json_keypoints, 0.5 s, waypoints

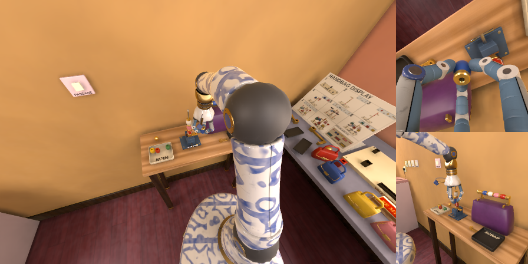R 485 120 152, 1 1 -100, 68 73 1, 21, tips 0 -19 146, 17 10 146, -15 9 146. Camera 18 150 674, 66 -1 -76, -1 -100 0
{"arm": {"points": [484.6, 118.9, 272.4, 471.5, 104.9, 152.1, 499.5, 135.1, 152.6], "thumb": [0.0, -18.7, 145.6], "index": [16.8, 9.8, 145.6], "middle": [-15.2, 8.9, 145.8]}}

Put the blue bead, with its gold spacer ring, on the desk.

{"arm": {"points": [459.4, 99.5, 170.2, 451.3, 90.8, 50.0, 469.4, 110.2, 50.4], "thumb": [0.0, -8.2, 140.9], "index": [2.7, 1.6, 138.4], "middle": [-1.2, 0.5, 137.9]}}
